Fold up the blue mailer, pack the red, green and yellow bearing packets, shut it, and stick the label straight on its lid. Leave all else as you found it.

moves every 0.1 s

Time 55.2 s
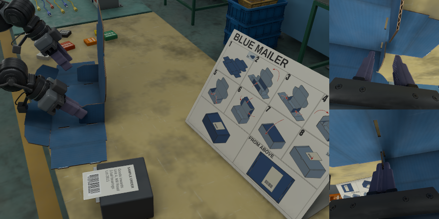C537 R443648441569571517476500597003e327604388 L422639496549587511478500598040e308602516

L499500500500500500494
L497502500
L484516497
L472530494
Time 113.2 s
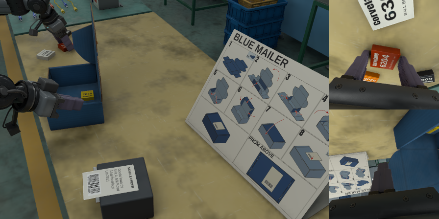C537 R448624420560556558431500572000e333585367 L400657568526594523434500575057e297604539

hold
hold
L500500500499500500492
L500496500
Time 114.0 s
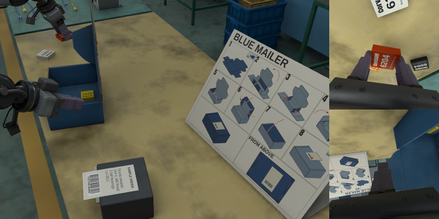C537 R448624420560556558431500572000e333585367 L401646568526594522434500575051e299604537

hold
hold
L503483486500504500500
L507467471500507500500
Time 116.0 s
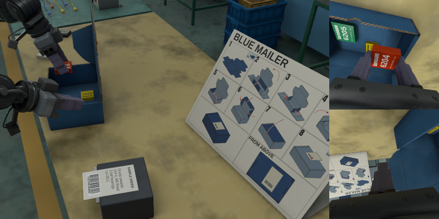C537 R448624420560556558431500572000e333585367 L423636482533594508477500597051e326598521

L503546491
L500548499e502499507
L499539501e502499506
L500527502499500500515
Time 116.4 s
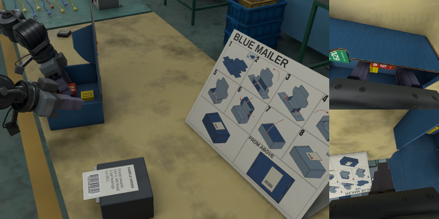C537 R448624420560556558431500572000e333585367 L423655480534594508477500597051e328597523

L500513501
hold
hold
hold
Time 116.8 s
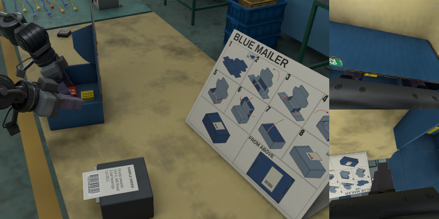C537 R448624420560556558431500572000e333585367 L423657480534594508477500597066e328597523

hold
hold
hold
R520493508501498499500 L500506500
R539487516503496497500 L500510500
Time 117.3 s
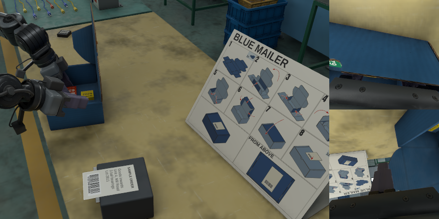C537 R454622423559554560429500570000e337583369 L423657480534594508477500597067e328597523

R542487522503496497500 L501510501
R532497522502496498500e540464525 L500510501
R522500520502497498500e532467520
R504499509500499499500
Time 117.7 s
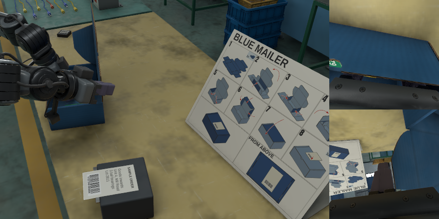C537 R467620432558549565425500566000e354568380 L423657480533594508477500597067e328598523

R484501502
R472503499
R469501502
R470501508
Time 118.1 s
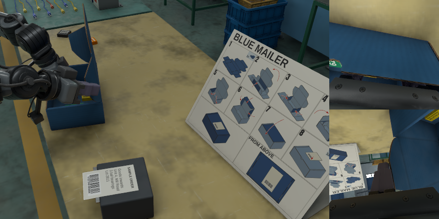C537 R456620432558550564426500567000e344578373 L423657480533594508477500597067e328597523

R473499514
R477494519
R483490522
R489492526
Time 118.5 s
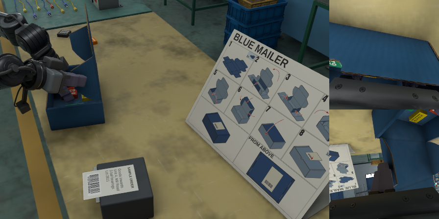C537 R447618440558551564426500567000e336585371 L423657480533594508477500597067e328597523

R495495531
R504496534
R512497533
R519499528
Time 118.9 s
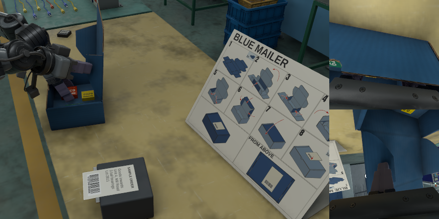C537 R450617454558550564425500567000e339584379 L423657480533594508477500597067e328597523

R522503521
R520503514
R514503508
R508502504
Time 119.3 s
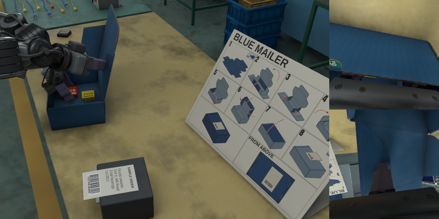C537 R458618460558550564425500567000e347578388 L423657480533594508477500597067e328597523

hold
R501501501
R501501500
R501501500
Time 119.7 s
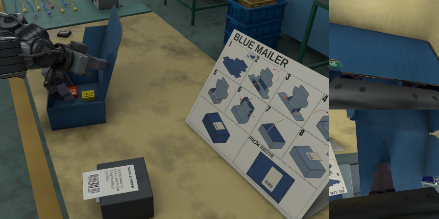C537 R459618460558550564425500567000e348577389 L423657480534594508477500597067e328597523

hold
R500501500
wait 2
R488489491501503499500
R476476481502506498500
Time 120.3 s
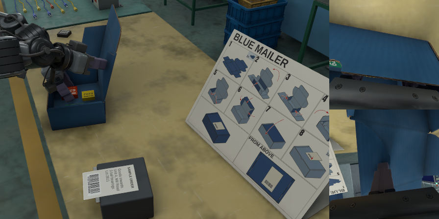C537 R457616459559549564427500568000e346580386 L423657480533594508477500597067e328597523

R471468477502508498500
R472462481502509498500
R479458493502509498500
R489454506502508498500
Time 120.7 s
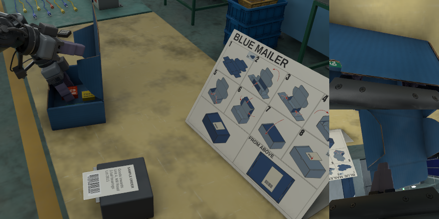C537 R446600452568546557436500577000e333589377 L423657480534594508477500597067e328597523

R496451516502508497500
R500451519501509497500
R514463520501509498500
R532479518502508498500
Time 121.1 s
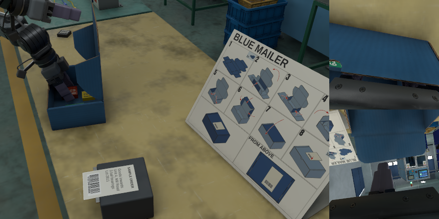C537 R448580460577542548447501585000e338587384 L423657480534594508477500597067e328597523

R539500517502508497500
R538518515502509497500
R519519508502506497500
R494509499502503496500
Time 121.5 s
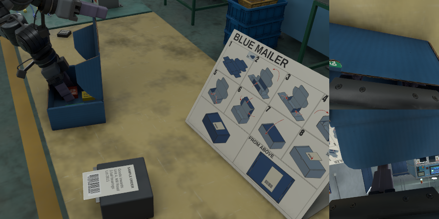C537 R462583467584537541456500590000e344582393 L423657480533594508477500597067e328597523

R475505492502501495500
R466505490502500494500
R471508492504500492500
R482510495506500489500
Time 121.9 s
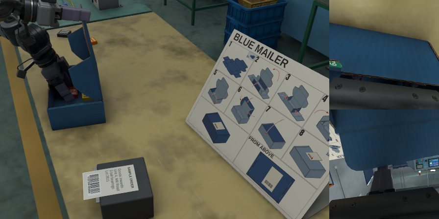C537 R451583463587525541457500590000e334590385 L423657480534594508477500597067e328597523

R486515496506500487500
R485522495506500486500
R484533494504500490500
R485545494501500496500e482509495
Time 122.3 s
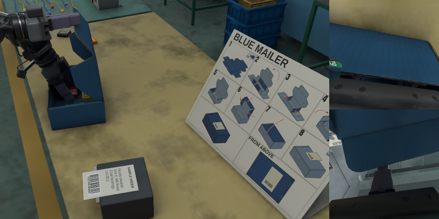C537 R444587462590501543457500590000e324596382 L423657480533594508477500597067e328597523

R490539495
R497528495500500500500
R503525496
R507523498
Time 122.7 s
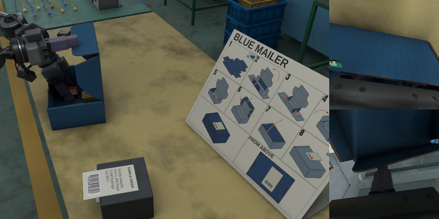C537 R443600460590499543457500590000e321597383 L423657480534594508477500597067e328597523

R510521501
R511521502
R508514501
R503508500
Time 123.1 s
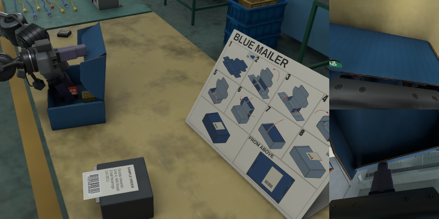C537 R447607461590500543457500590000e323597386 L423657480534594508477500597067e328597523

hold
hold
R482510491
R464518484 L498506501
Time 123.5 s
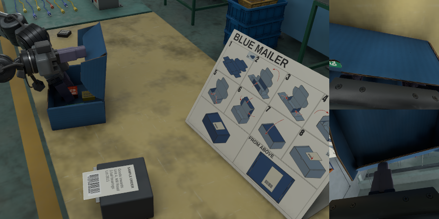C537 R444609460590500543457500590000e321598385 L423657480533594508477500597067e328597523

R456523483499500501500 L498487500
R459522486499501503540 L498464501
R459523490497503508540e468506483 L499450503500502497500
R460524492495505513540e470505487 L498449506501504495460
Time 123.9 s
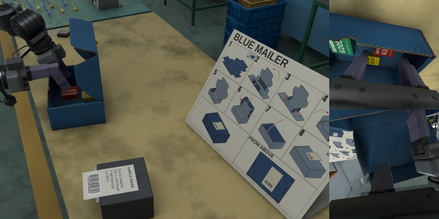C537 R425619453591507541459500591002e306602376 L423644481535593507479501598066e326598523

R460527493495506515540e470505494 L497450508501505494460
R463530494495507515540e473504500 L497450507500506494460
R472535500495507515540 L498450506500506494460
R484539505494506515540 L498450506501505494460
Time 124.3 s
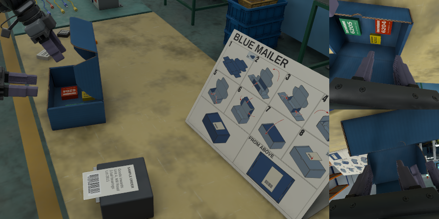C537 R409632451590531530469498595060e294604376 L421621484544590504487502599035e323600524

R504537510494506515535 L500449505501505494465
R520530512495506514500 L503449503500505493500
R518515508497504509500 L506449501500505493500
R505505503 L510452500501505494500
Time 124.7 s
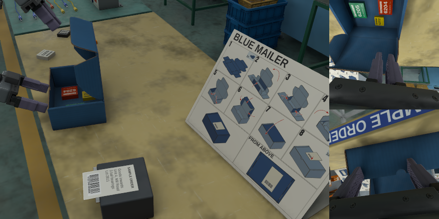C537 R414644456584550521476500597094e300605388 L422598486554584500496502600005e324599518

L522464499501505494500
L536478501500505494500
L546492504500505494500
L549505503500505493500
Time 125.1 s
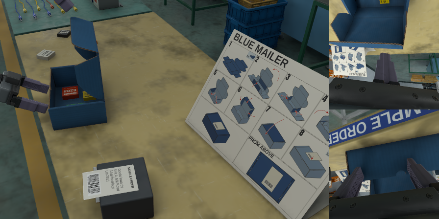C537 R414645456584550520477500597094e300605388 L437587486561579496504502600000e334594515

L548515502500505493500
R500500500 L544522501500505494500
L536532498500505493500
L526539496500505493500e504496523
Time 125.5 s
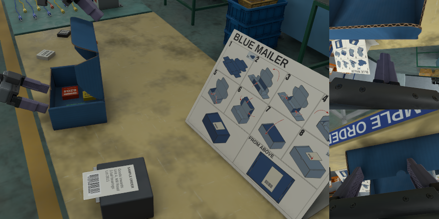C537 R414645456584550520477500597094e300605388 L456596486568573492512501599000e341589522

L513528498500503496500
hold
hold
hold
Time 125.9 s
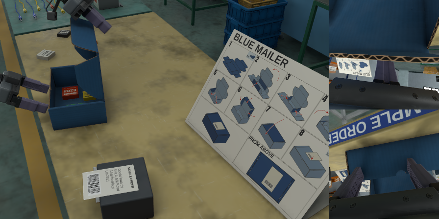C537 R414645456584550520477500597094e300605388 L459603485570571490514500599000e342588526

hold
hold
L483500495500501500500
L466501490
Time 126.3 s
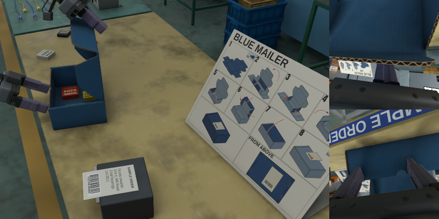C537 R414645456584550520477500597094e300605388 L454603484570570489515500599000e340590526

L458506489
L457512489
L459518490
L462523491
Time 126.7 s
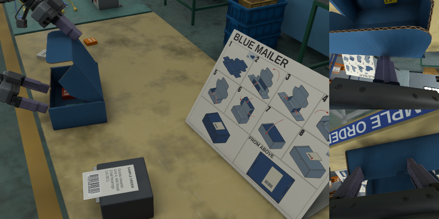C537 R414645456584550520477500597094e300605388 L436607479570570489515500599000e328596532

L470523497
R498498500 L478519502
R489483497 L488511503
R480466495
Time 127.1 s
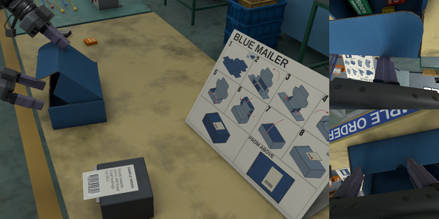C537 R410639455584550520477500597094e298605386 L428613479570570489515500599000e321598539

R480456494
R485451496e496499490 L500502500
R497449499e508498497
R507453502e516498505
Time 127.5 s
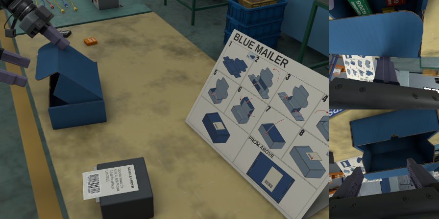C537 R406618454584550520476500597094e296605382 L428614479570571489515500599000e321598539

R508470502
hold
hold
R499501500
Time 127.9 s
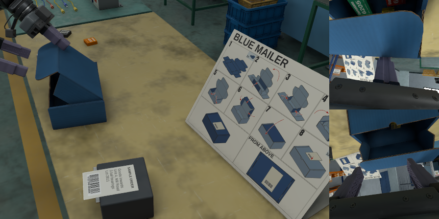C537 R407613454584550520477500597094e299604383 L428614479570571489515500599000e321598539

hold
R501501500 L499501499
R509509502 L496505499
R517516505 L493508498
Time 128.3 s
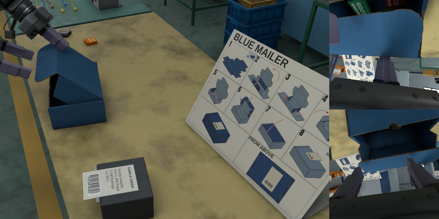C537 R410616455584550520477500597094e300604384 L427615479570571489515500599000e320598540

R520519506500499500500 L495506499
R519520506 L497503499
R516522504 L496505499
R513523504 L493509498
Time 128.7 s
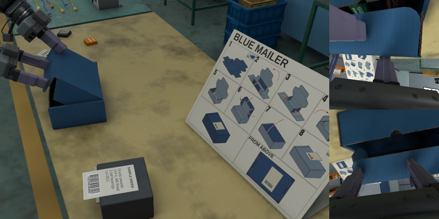C537 R418626457584550521476500597094e303604388 L425617479570570489515500599000e320598542

R506519501 L492512498
R499514499 L492514497
R495514498 L491516497
R492514498 L491518498
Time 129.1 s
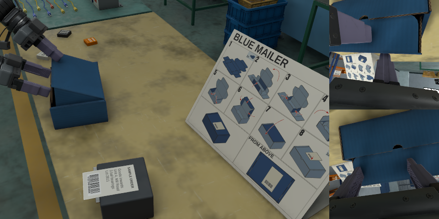C537 R417632457584550521475500597094e302604389 L422624478570570489515500599000e318597545

R484509495 L492522499e499497510
R474502493 L492525498
R469491490 L494527498
R471484488 L496527499
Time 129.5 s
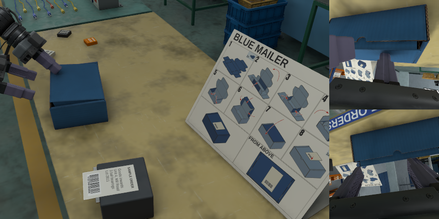C537 R406631453584550521476500597094e295605384 L419635477570571489515500599000e318596549

R483488492 L499518499
L500508500
L501500500
R500500500 L500494500
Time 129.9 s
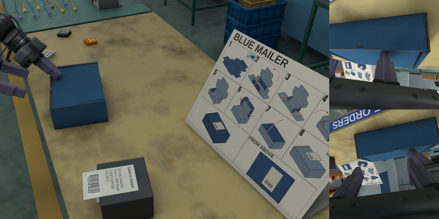C537 R403629452584550521476500597094e291605381 L418638477570571489515500599000e317596548

L500477500
L501464500
L501474500
hold
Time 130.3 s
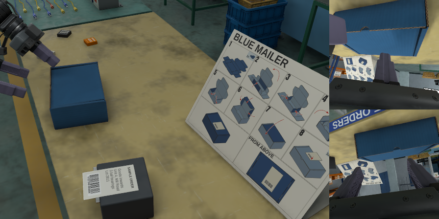C537 R403629452584550521476500597094e291605381 L419627477570571489515500599000e317596548

hold
hold
R503483494507503501460e500499495 L516496506501506501500
R507468486515506502460 L531493511501511502500
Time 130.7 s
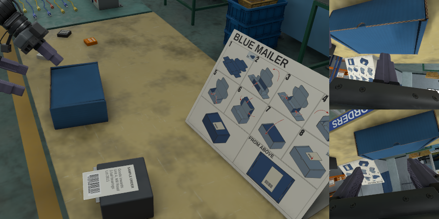C537 R404624450584549522479492597094e291605380 L423626479568571486521499598000e317597546

R513475473517507502460 L535493513500512502500e509504477
R517491462517507502500 L533494513500513502500
R519500458517506502460 L533494514501513502500
R519502457517506502465 L531493512501512502500
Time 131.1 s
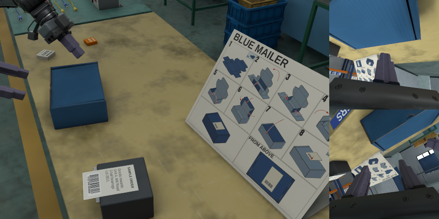C537 R411620434585546526490466594054e288604374 L438623484562574474540500592000e325597537

R519502457517507502500 L519495507500507502500
R518502458518507503500 L505499502500502501500
R517503457518507503500
R519503457517507502500e505496488 L499500500
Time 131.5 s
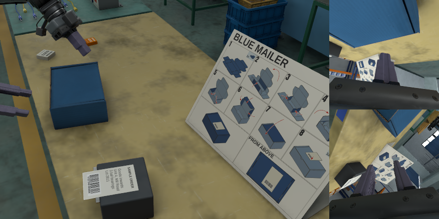C537 R419621414586542528501442581041e287602369 L441623485560574471543500590000e330595535

R520502458517507502500
R520502457517507502500
R518503458517506503500
R518503458517506503500
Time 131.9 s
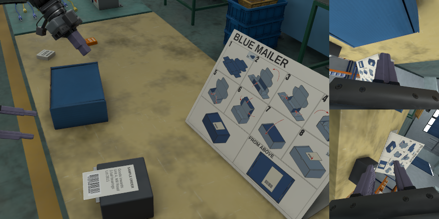C537 R428622395588537530511423563041e291601365 L441622486560574471543500590000e330595535

R519502457517507502500
R519502457517507502500
R519502458516507503500
R520503458516507503500
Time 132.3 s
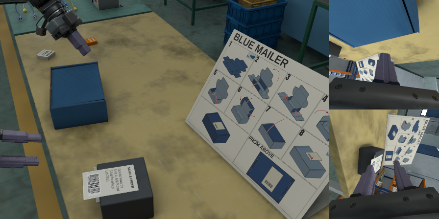C537 R436623376590533530520410539041e298599363 L441622486560574471543500590000e330595535

R523507461517507502500
R526513468517507502500
R529522484517507503500
R528528499516507503500
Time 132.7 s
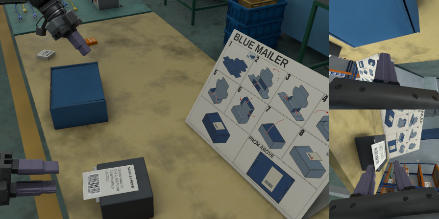C537 R448631365592528528526404511041e311596364 L441622485560574471543500590000e330595535

R517520505509504502500
R505507503
hold
R499501499
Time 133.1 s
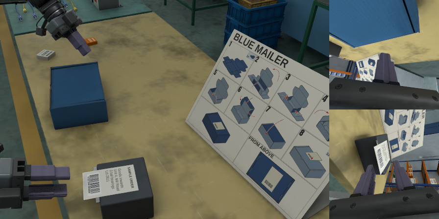C537 R451634366592528528527404506041e317594366 L441622485560574471543500590000e330595535

R501502501
R509507503
R518512505
R524510507
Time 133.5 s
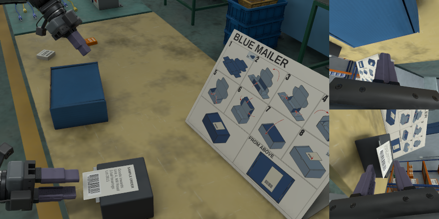C537 R456638367592528528527404506041e323592367 L441622486560574471543500590000e330595535

R523506508
R514503505500500500500
hold
hold
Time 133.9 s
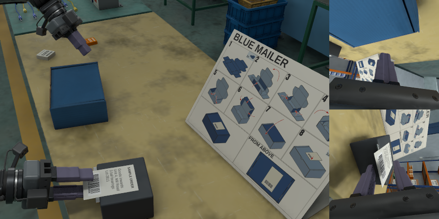C537 R462639369592528528527404506041e332587369 L441622486560574471543500590000e330595535

R499501499500500500460
hold
hold
hold
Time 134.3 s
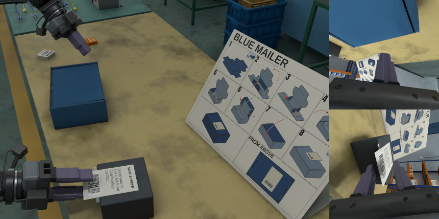C537 R462639369592527528527404506039e332587369 L441622486560574471543500590000e330595535

hold
hold
hold
hold
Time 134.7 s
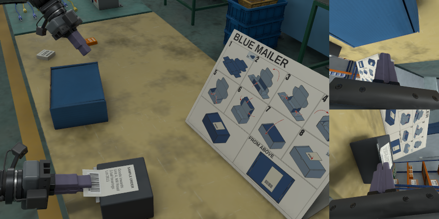C537 R462639369592527528526404506000e332587369 L441622486560574471543500590000e330595535

R500499500
R501492501
R502482501
R503469501
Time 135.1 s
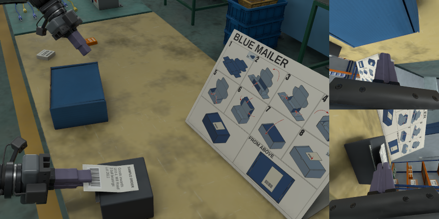C537 R462633369592528528527404506000e330588369 L441622486560574471543500590000e330595535

R503461501
R502473500
hold
hold
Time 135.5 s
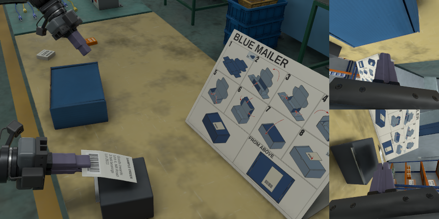C537 R463624369592528528527404506000e327590368 L441622486560574471543500590000e330595535

hold
R495490515e488508503
R489483531
R484490542
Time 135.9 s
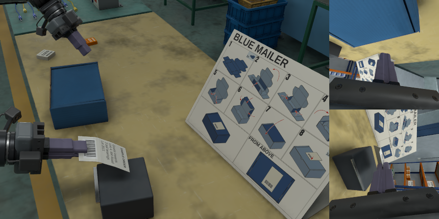C537 R460619378592528528527404506000e323593370 L441622486560574471543500590000e330595535

R482498546
R482501548
R482502548500499500500
R482502548
